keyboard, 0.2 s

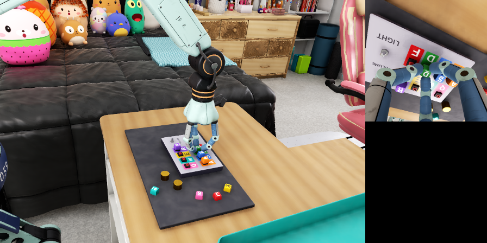R 75 468 698, 1 100 -3, 27 -3 -96, 14, tips 0 -14 146, 14 7 145, -14 7 146. Base. Camera 517, 3 49 87, 100 -7 0

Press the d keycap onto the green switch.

> r6 q1 z5 thumb 0 -6 1 index 7 4 2 middle -7 4 2
